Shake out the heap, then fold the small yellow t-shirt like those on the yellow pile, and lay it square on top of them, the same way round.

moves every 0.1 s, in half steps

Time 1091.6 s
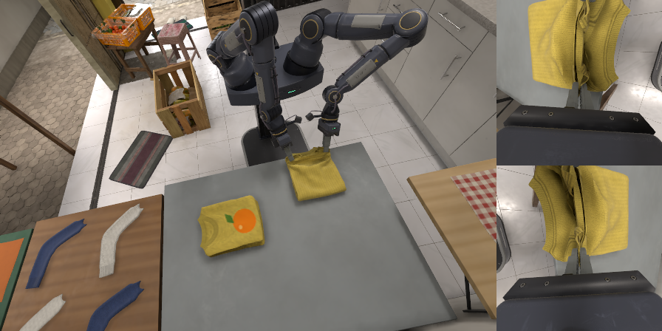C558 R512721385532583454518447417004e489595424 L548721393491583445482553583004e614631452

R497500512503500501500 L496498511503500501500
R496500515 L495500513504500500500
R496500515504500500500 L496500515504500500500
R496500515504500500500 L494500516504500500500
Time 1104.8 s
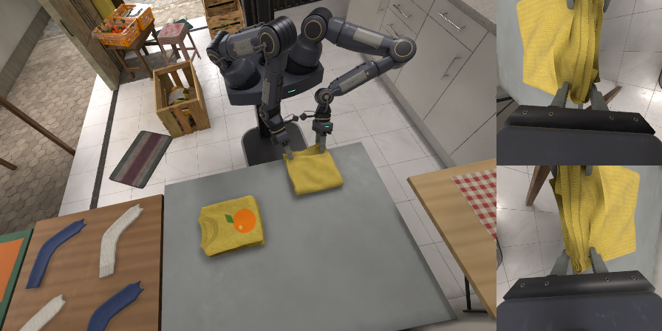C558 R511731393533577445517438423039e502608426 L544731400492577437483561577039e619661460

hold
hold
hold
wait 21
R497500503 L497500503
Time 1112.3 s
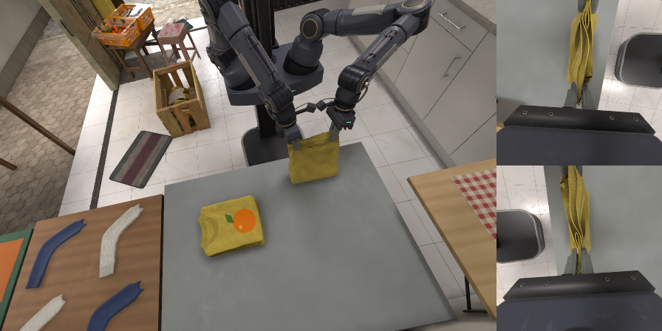C558 R515687376524596488521483404006e463579428 L548688383483597480479516596008e611622451

R503466481524500505500 L504466481521500504500
R501474487517500503500 L502472486517500503500
R500486496 L499486494
R500496500503500501500
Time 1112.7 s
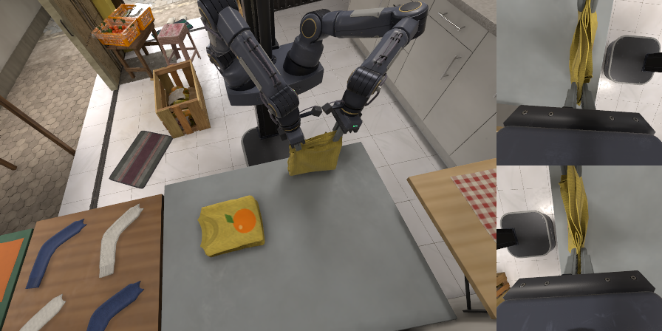C558 R516682373521598500521496402006e463582425 L548682380480598492479504598008e608622447

R499500503
hold
hold
hold
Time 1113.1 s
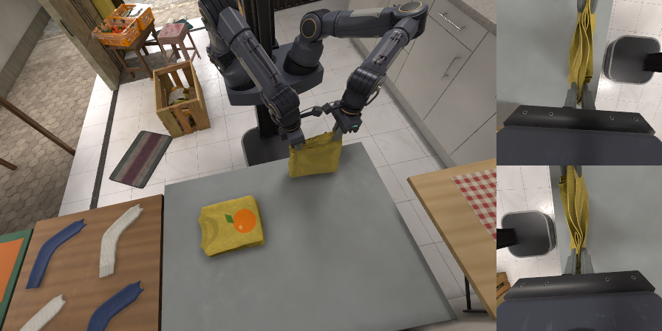C558 R516682373521598501521496402006e463582425 L548682380481598492479504598008e608622447

hold
hold
hold
hold
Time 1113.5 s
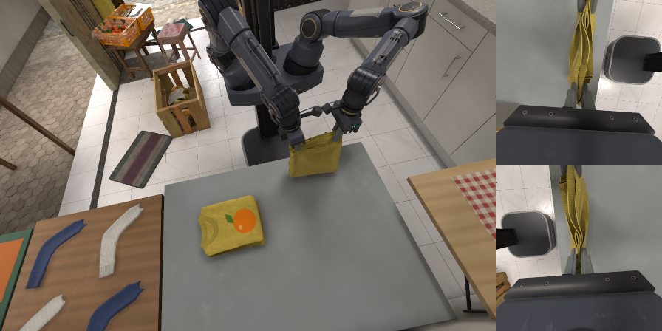C558 R516682373521598500521496402006e463582425 L548682380481598492479504598008e608622447

hold
hold
hold
hold
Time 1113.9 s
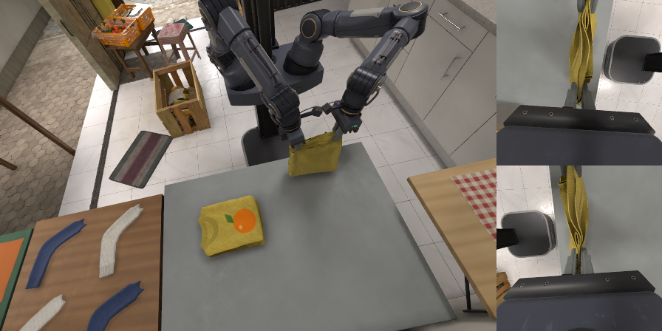C558 R516682373521598500521496402006e463582425 L548682380481598492479504598008e608622447

R498496505502506499500 L499496498503506501500
R498494510503514501500 L499494494503514501500
R496490515504524500500 L499490487504524500500
R497488519504530500500 L499488483504530500500
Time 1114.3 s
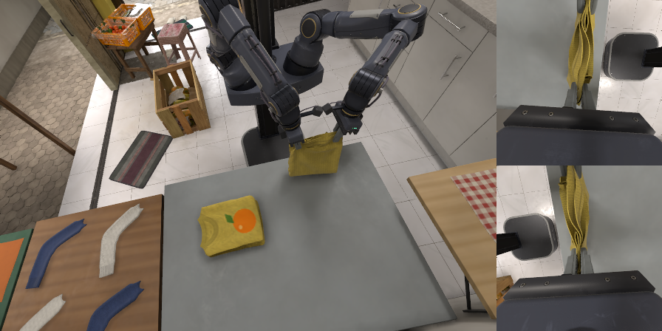C558 R516681374521598500512498401006e463581427 L549681378480598495488502599008e606623445

R496488519504534500500 L498486481504532500500
R498488521504532500500 L498488481502532499500
R500488520502532499500 L496488482502534499500
R501486522500534500500 L496488482500534500500e477516473
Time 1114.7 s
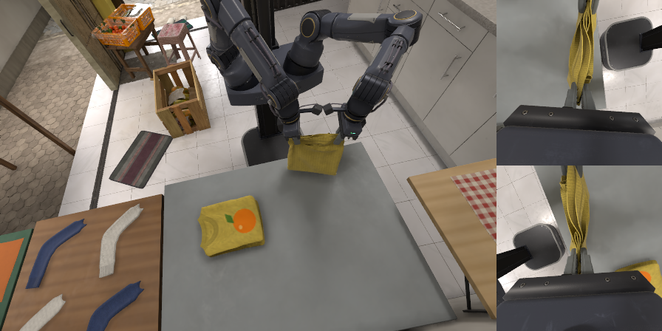C558 R516679378521598498489500401006e464577431 L548679374479598502511500599008e602624440

R503486521500536500500 L495486483500534500500
R503488521500534500500e518486531 L495486483499534498500
R504488518500534500500 L493486484499534498500
R505486517500534500500 L491488484500534500500
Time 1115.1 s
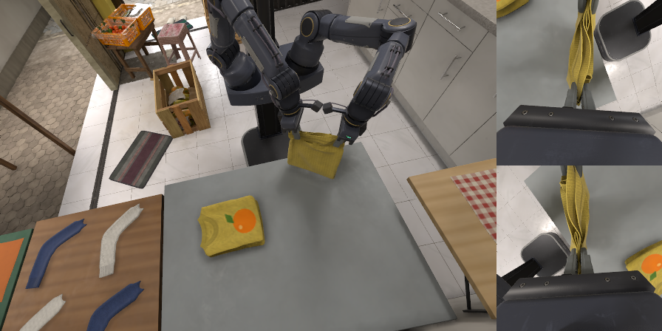C558 R517677382520598492465500406006e467574438 L548677370481598507535500594008e596626435

R506486519500534500500 L490488483500534500500
R508488518500534500500 L488488483500534500500
R508488518500534500500 L489486485499534498500
R509486516500532500500 L487484486499534498500
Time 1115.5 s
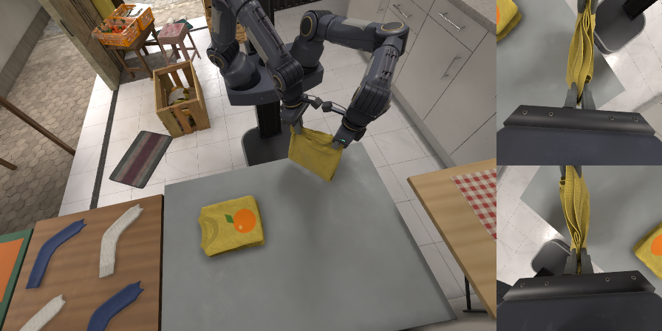C558 R518674385517598488443500418006e470572444 L546674366483598512556500583008e589626430

R511486515500532500500 L485486487498534501500
R511488515500534500500 L485488487498534501500
R511492515500534500500 L485492487500534500500
R513496514500534500500 L484496488499534498500
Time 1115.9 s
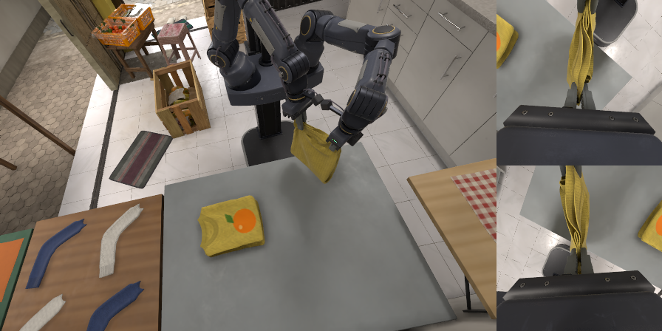C558 R521672388514598484425500433006e475571450 L543672363486598515575500567008e581625426

R515498513500534500500 L483498490499534498500
R516498512500534500500 L483498490500534500500e462512484
R516498511500534500500 L483498492500534500500
R515500509500534500500 L482500493500534500500
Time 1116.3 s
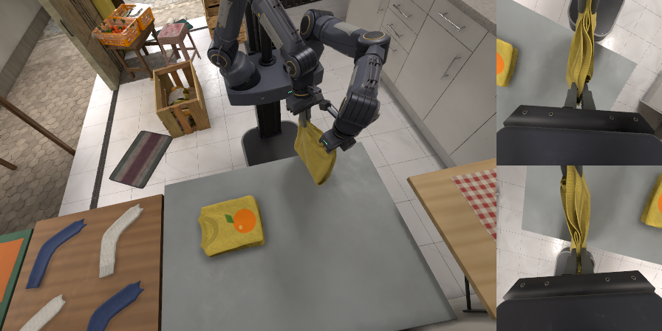C558 R524672390510598481412500453006e481571455 L540672361490598518588500547008e574627422

R515500509500534500500 L480498494500534500500
R514498507500532500500 L481498496500532500500
R513498505499526498500 L486498498499528498500
R509498505499520498500e526510515 L488500499499520498500
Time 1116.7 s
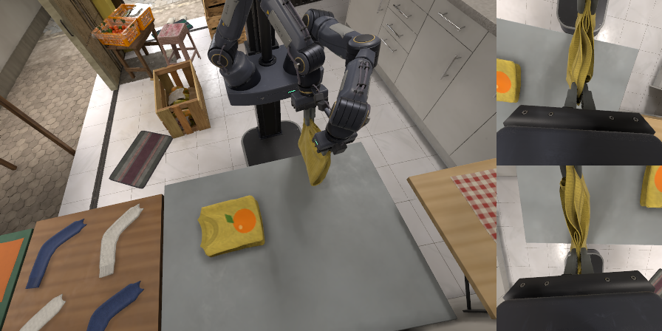C558 R528672391506598480403500474006e487573459 L536672359495598520597500526008e567627420

R503498503e517508510 L493498499498512501500
R502498504500504500500e507504501 L496498502
hold
L497498503500500500500
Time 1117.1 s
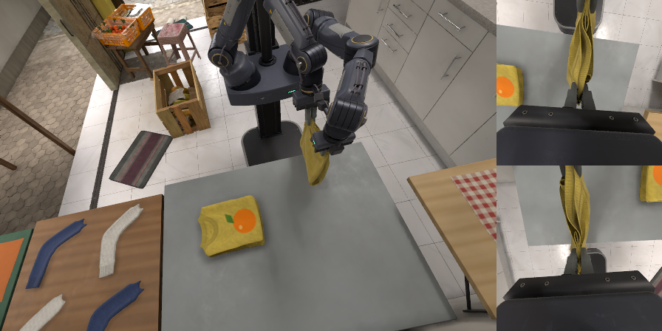C558 R528672391505598480402500479006e489574460 L535672359496598520598500521008e566626420

hold
L499498503 B501499500
B505493500
B511484500
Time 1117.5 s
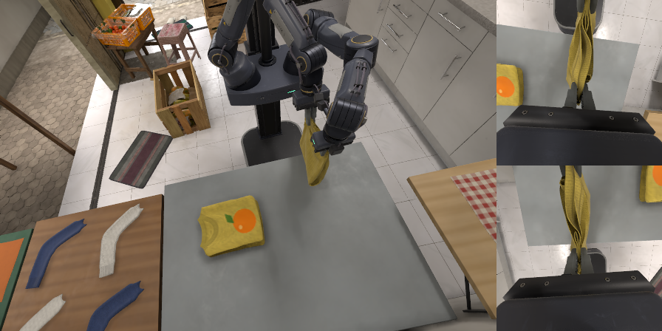C558 R528672391505598479402500479006e488574459 L535672359495598520598500521008e565626419

B517473499
B523463499
B529454499
B534448499
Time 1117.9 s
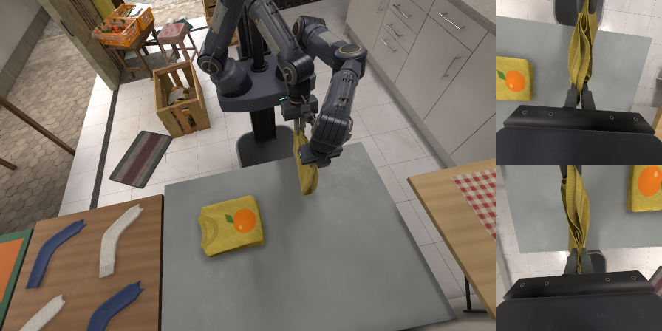C558 R516672379505598479402500479006e476574447 L522672346495598520598500521008e552627407

B535446499
B536445499
B536444499
B535446498
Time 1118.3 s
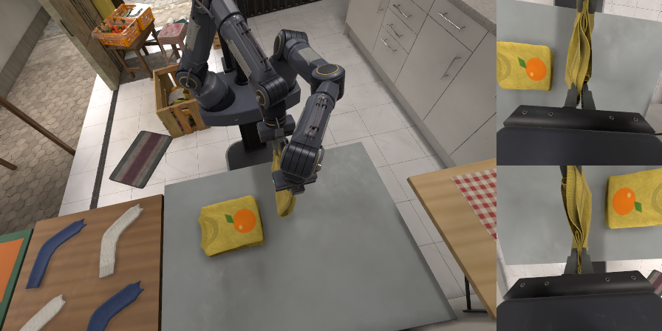C558 R496672359505598479402500479006e456574428 L503672327496598520598500521008e533626387

B531451499
B528456499
B523464499
B517474499
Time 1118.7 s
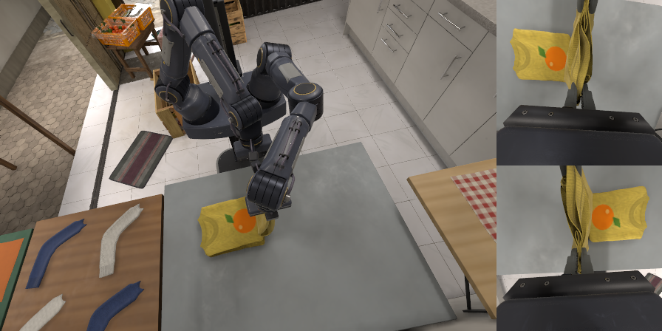C558 R479672343505598480402501479006e441574413 L486672311496598520598500520008e517626372

B510485500
hold
hold
hold
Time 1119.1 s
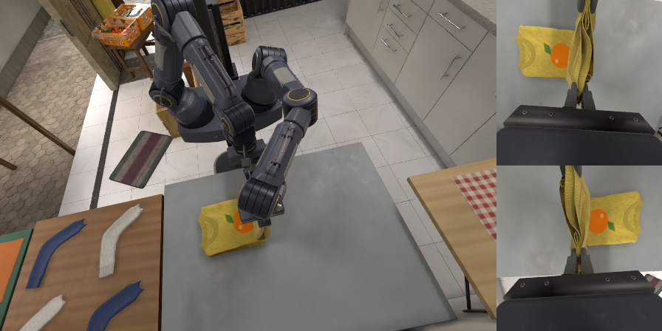C558 R476672340505598480402501479006e437574410 L483672308496598520598500520008e514626368

hold
hold
hold
hold
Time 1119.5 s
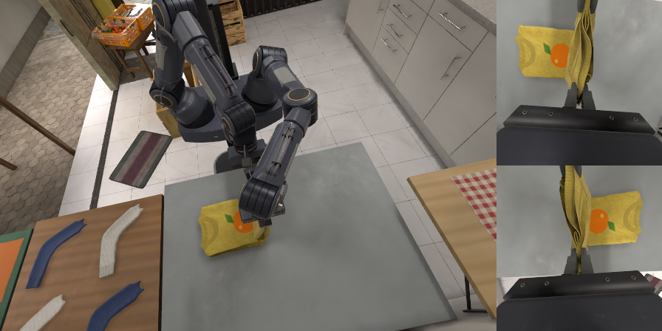C558 R476672340505598480402500480006e437574409 L483672308496598520598500520008e514626368

hold
hold
hold
hold
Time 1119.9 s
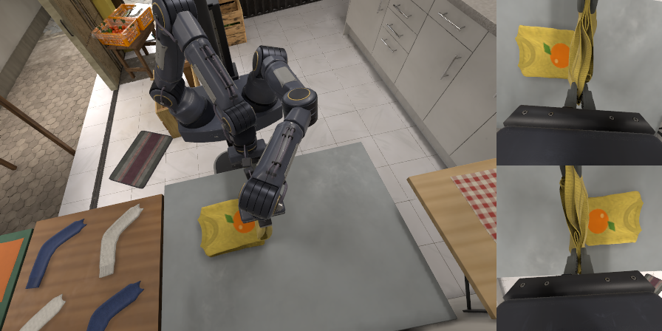C558 R476672340505598480402500480006e437574410 L483672308496598520598500520008e514626368

hold
hold
hold
hold
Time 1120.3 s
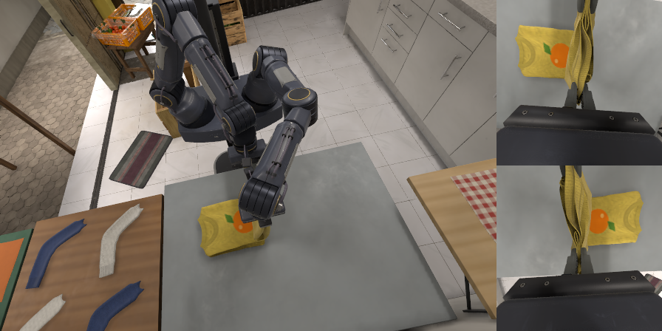C558 R476672340505598480402500480006e437574410 L483672308496598520598500520008e514626368

hold
hold
hold
hold
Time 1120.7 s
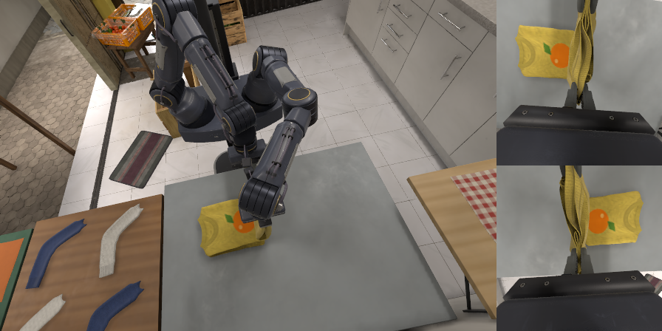C558 R476672340505598480402500480006e437574410 L483672308496598520598500520008e514626368

hold
hold
hold
hold
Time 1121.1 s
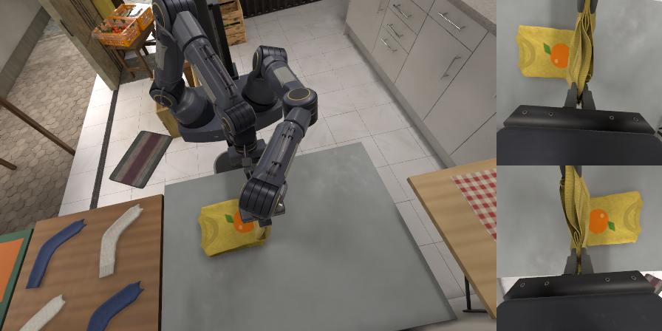C558 R476672340505598480402500480006e437574410 L483672308496598520598500520008e514626368

hold
hold
hold
hold
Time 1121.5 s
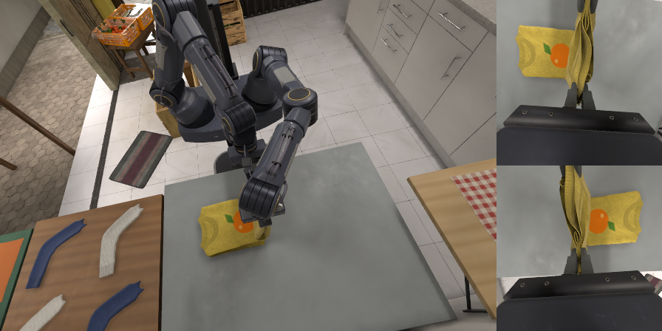C558 R476672340505598480402500480006e437574410 L483672308496598520598500520008e514626368

hold
R502498504 L502498504
R504498505500500500500 L507498506500500500500 B501499498
R510498507500498500500 L512498508 B501498496
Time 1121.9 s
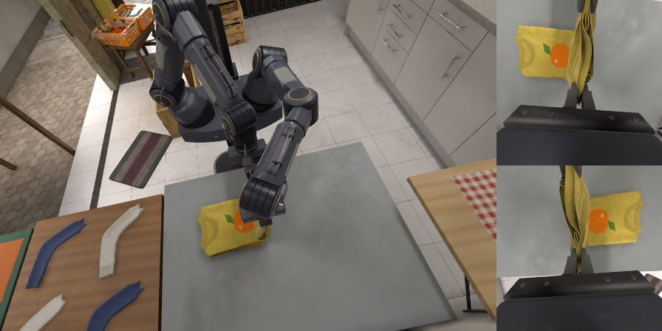C558 R477672341505598480402500480006e438574410 L483672308496598520598500520008e515626368

R513500510 L516500511500498500500 B502497494
R516500512500498500500 L521500513500496500500 B502496492
R523498516500496500500 L527498516500496500500 B503494491
R527498516500496500500 L532498518500496500500 B503493489
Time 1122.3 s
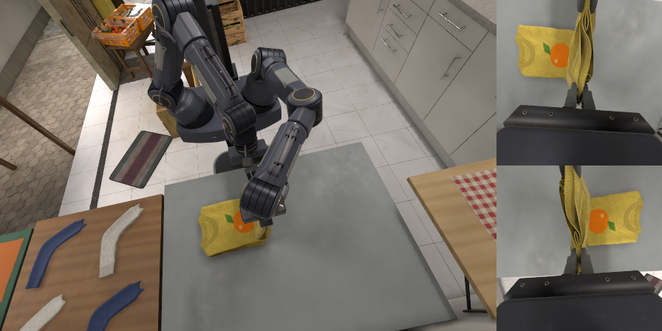C558 R477672340505598480402500479006e437575409 L484672308496598520598500521008e517626367

R530498519500496500500 L536496521500496500500 B504493487
R536498521500494500500 L541498523500496500500 B504492485
R539498524499494498500 L546498525500494500500 B505491484
R542498525499494498500 L550498528500494500500e554502524 B505490483
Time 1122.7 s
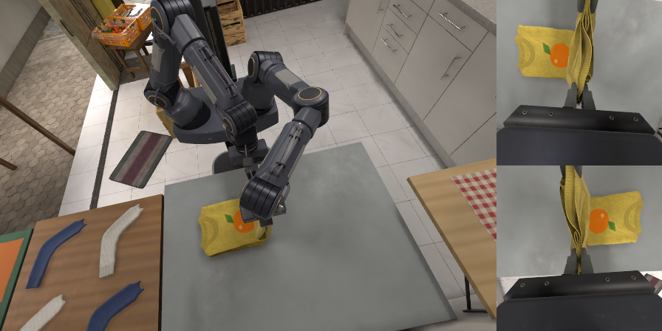C558 R477672341505598480402500479006e435576409 L484672308496598520598500521008e521625366

R544498526500492500500 L554496528500494500500e554502524 B505489481
R547500527500492500500 L558500531500492500500e559502529 B505489481
R551498530500492500500 L560498532500492500500 B506489479
R555498535500492500500 L566498536502492499500 B507488478
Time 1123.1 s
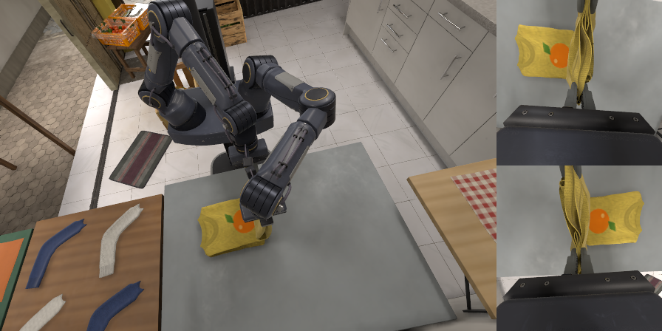C558 R477672341505598480402500479006e433578409 L484672308495598519598500521008e525625364

R556498532500492500500 L566498534502492499500 B507487477
R557498534499490498500 L566498536500490500500 B507486477
R560498537499490498500 L570498539500490500500e562498547 B507486475
R557498536500490500500 L570496539500490500500e561502548 B507486475
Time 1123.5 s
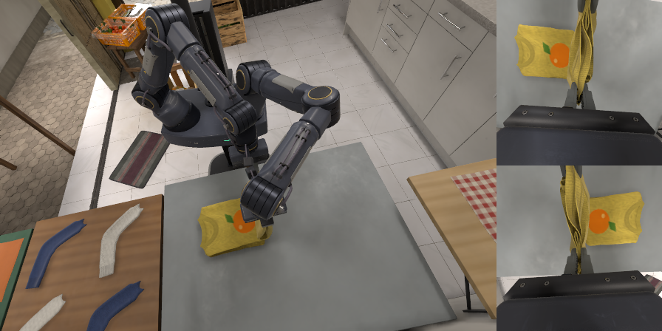C558 R477672341505598479402500479006e429581408 L484672308495598520598500521008e527623363

R562498536500490500500 L574498539500492500500 B507486475
R563498538500490500500 L577498540500490500500 B508485474
R563498538499490498500 L573498542502490499500 B508485474
R563500538500490500500 L573498542502490499500 B508485474
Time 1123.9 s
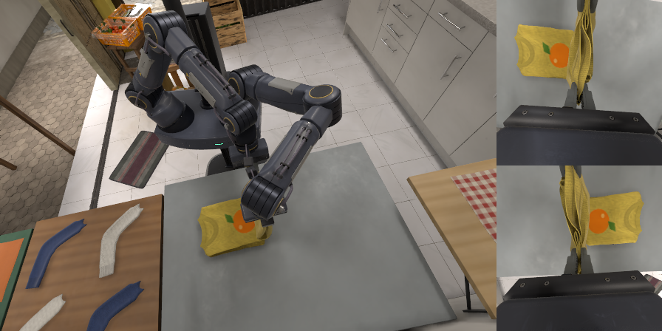C558 R477672341505598479402500479006e426584408 L484672308495598520598500522008e527621363

R562498536502490499500 L573498540500490500500e549492555 B507485474
R557498536500490500500 L572498538500492500500e546496554 B507486475
R560498537499490498500 L572498538500492500500e544496555 B507486476
R557498536499490498500 L569498537500492500500e542496556 B507487476
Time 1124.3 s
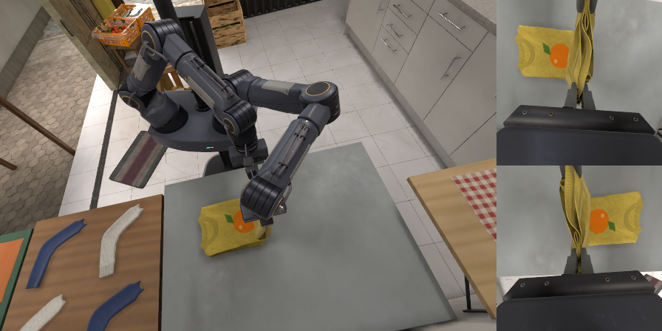C558 R477672341504598479402500478006e423589407 L484672308495598520598500521008e526619364

R557498534499492498500 L566498536500490500500 B507487476
R554498533500492500500 L565496537500490500500 B506487477
R551498532500492500500 L563498533501492497500 B506487479
R546498530500492500500 L556498532501494497500 B506489480
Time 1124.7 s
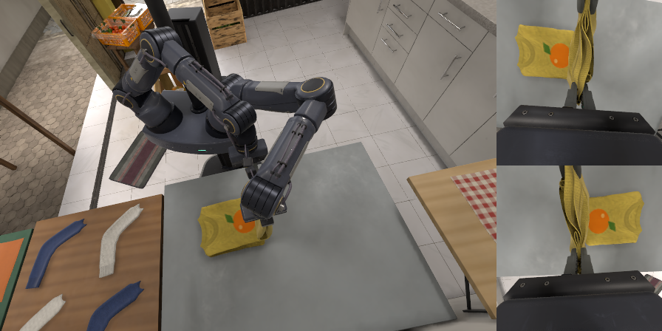C558 R477672341505598480402500479006e420593406 L484672308495598520598500522008e523617366

R548498529500492500500 L555498530500494500500 B506490481
R542500525500494500500 L552498527500494500500e525500541 B505490482
R539500524499494498500 L547498527500494500500 B505490484
R532498523499494498500 L539496524500494500500 B504492485
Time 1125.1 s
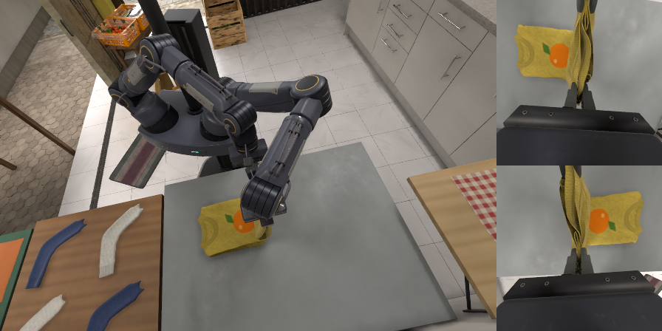C558 R477672341505598480402500479006e417597405 L484672308495598520598500521008e520616368

R530498519500496500500 L536498521500496500500 B504493487
R530498517500496500500 L535498519500496500500 B503494488
R523498516500496500500 L527498516 B503494491
R516498512 L521496513500498500500 B502495492
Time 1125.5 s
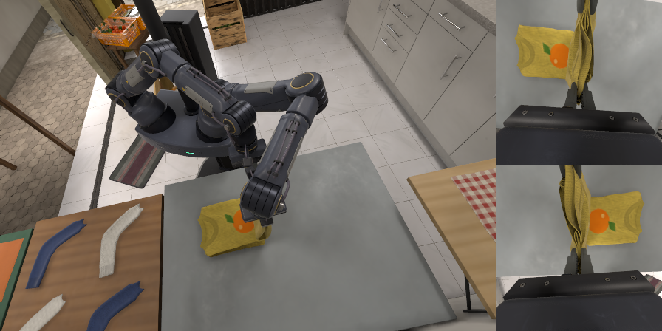C558 R477672341505598480402500478006e416600404 L484672308495598520598500521008e517615369

R514498511500498500500 L516498511500498500500 B502496494
R508498508 L510498509 B501498495
R505498506 L507498506
hold
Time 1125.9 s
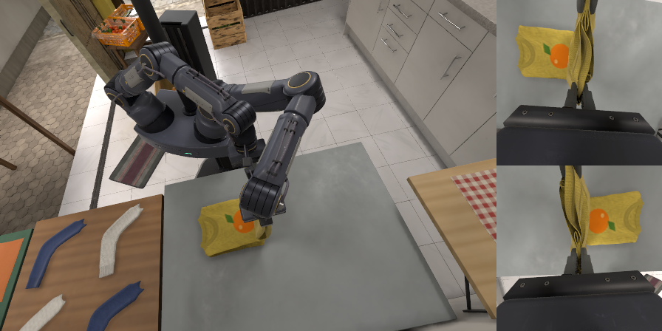C558 R477672341505598480402500479006e415602404 L484672308495598520598500521008e516615369

hold
hold
hold
L499498503
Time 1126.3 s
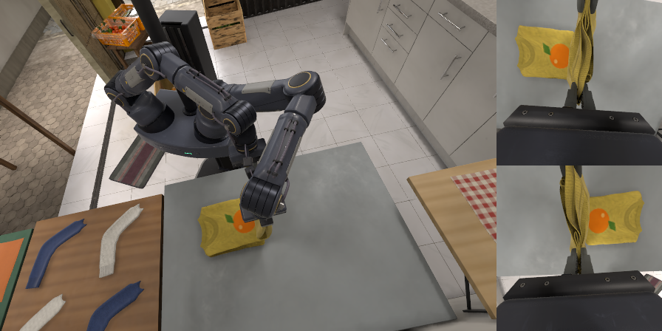C558 R477672341505598480402500479006e415601404 L484672308495598520598500521008e516615369

hold
hold
hold
hold
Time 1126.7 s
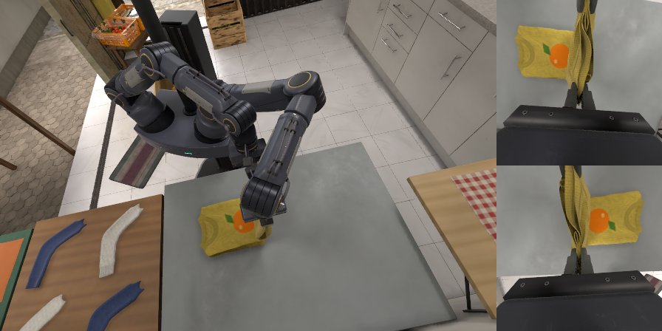C558 R477672341505598480402500479006e415601404 L484672308495598520598500521008e516615369

hold
hold
hold
R495502502500498500500 L499500503500498500500
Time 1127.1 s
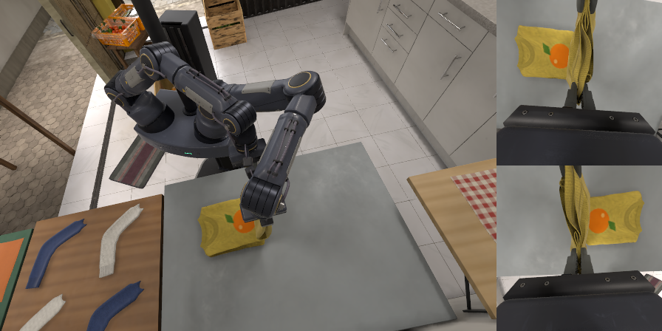C558 R477672341505598480402500479006e415601404 L484672308495598520598500521008e516615369

R491506500500496500500 L498504501500496500500
R486510498500492500500 L496510502500492500500
R483512497500490500500 L496512500500490500500
R481512497500488500500 L496512500500490500500
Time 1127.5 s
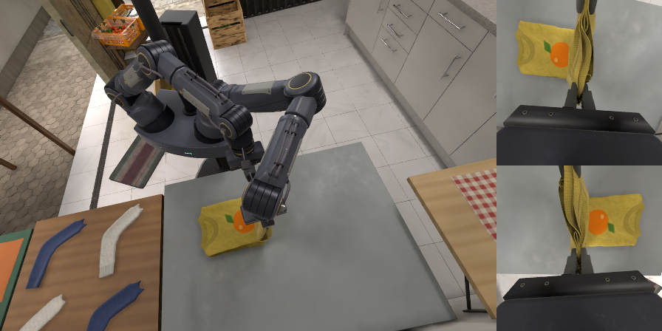C558 R474675340506598480404500473006e414600403 L484675308494598520596500527008e516615369

R481512497498490501500 L494510501500490500500
R481510497500490500500 L492510501499490498500
R481510497499492498500 L492510501499492498500
R479508498500496496500 L489510500500496496500
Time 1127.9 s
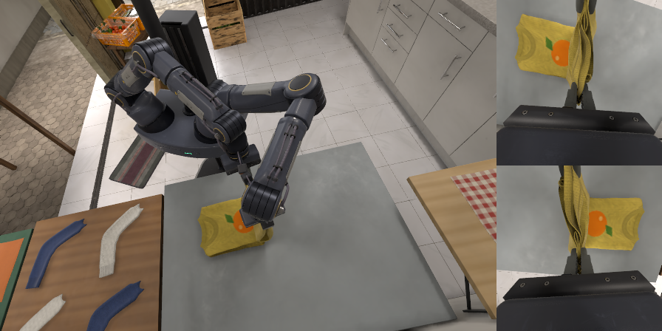C558 R471677339508598480406501466006e412598403 L482677308494598520594499534008e516616368

R480508500502498495500 L487508499502498495500
R480508500503500492500 L481506497503502492500
R481508497503502492500 L479506498503502492500
R482506499503502492500 L477506497502502490500
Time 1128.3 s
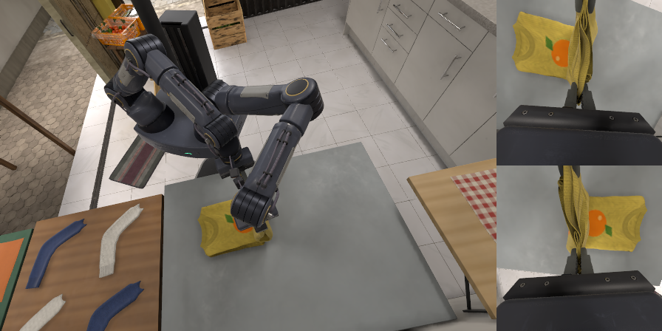C558 R467679338513598482406506467006e409594402 L479679307499598522594494533008e514616365

R480506500503502492500 L477506497502502490500
R480504500502502490500 L477506497502502490500
R479506498504502489500 L478504499503502492500
R482504499504502489500 L479504498504502489500
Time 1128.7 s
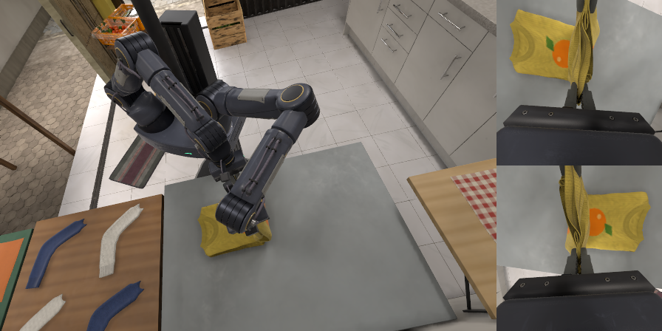C558 R463681337519597485406514468006e404591400 L474681306506597524594487532008e511616360

R481504497502502490500 L479502498504502489500
R482502499502502490500 L479502498504502489500
R479502498504502489500 L479502498502502490500
R482504499504502489500 L479504498502502490500e476492476
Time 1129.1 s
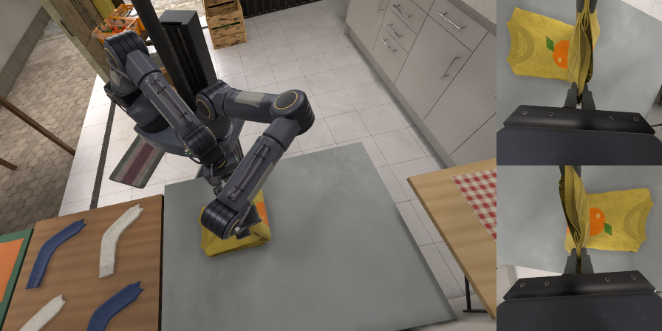C558 R460682337526596487407521469006e400588397 L470682305513596526593479531008e507616354

R482504499504502489500 L479504498504502489500e472486475
R482504499503502488500 L479504498503502488500
R480504500503502488500 L479504498503502488500
R482504499504502489500 L479504498504502489500
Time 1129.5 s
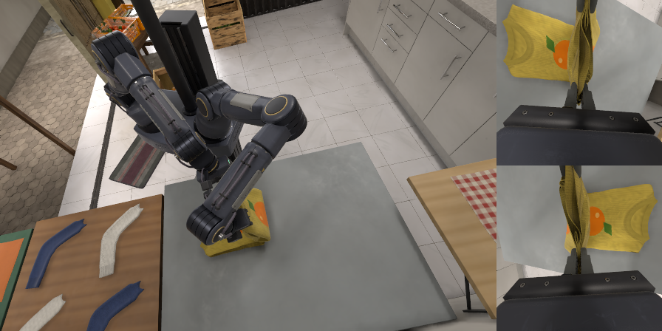C558 R456683336533594489409529471006e394586393 L466683304521594528591471529007e502614349

R482506499504502489500 L479504498502502490500e474498476
R481506497502502490500 L479506498502502490500e471492478
R482506499501502488500 L479506498504502489500e468490477
R487506499502502490500 L485506500502502490500e472492482
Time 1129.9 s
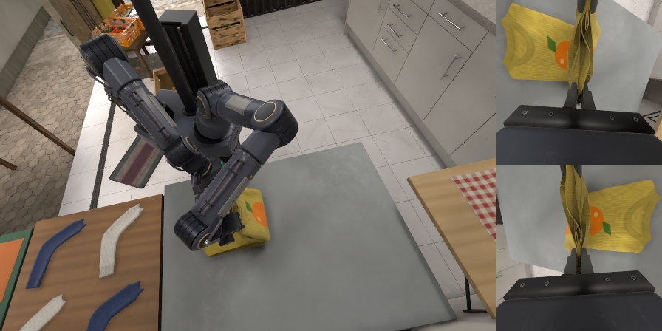C558 R453685335540591490411536473006e388585390 L462685303528591530589464527007e496613344

R489504500 L489504500501502493500e479492487
R495500502501500497500
R497498503501500497500
hold
